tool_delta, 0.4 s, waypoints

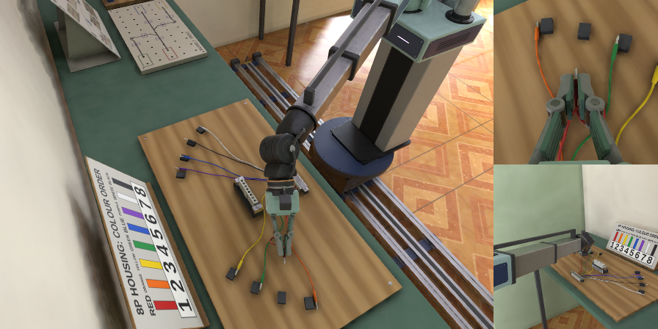R 94 707 316, 6 64 -76, -100 3 -5, 5. Camera 747, 1 78 62, 100 -1 0

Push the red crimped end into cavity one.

R544518433503494565495
